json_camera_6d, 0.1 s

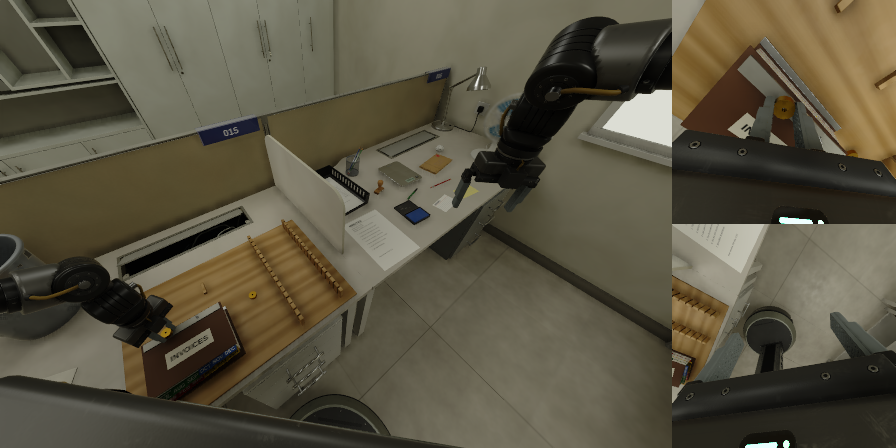R 346 -48 528, 0 69 72, 99 9 -9, 110. L -487 311 641, 0 69 73, 30 -69 66, 24. Base. Camera 777, 0 -69 -72
{"right": {"position": [0.346, -0.048, 0.528], "rotation": [0.123, -0.717, 0.686, 0.992, 0.089, -0.085], "gripper": 0.110}, "left": {"position": [-0.487, 0.311, 0.641], "rotation": [-0.954, -0.216, 0.209, 0.300, -0.692, 0.656], "gripper": 0.024}, "base": [0.000, 0.000, 0.000]}

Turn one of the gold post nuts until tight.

{"right": {"position": [0.346, -0.047, 0.527], "rotation": [0.123, -0.717, 0.686, 0.992, 0.089, -0.085], "gripper": 0.110}, "left": {"position": [-0.487, 0.311, 0.640], "rotation": [-1.000, -0.002, 0.004, 0.004, -0.725, 0.688], "gripper": 0.035}, "base": [0.000, 0.000, 0.000]}
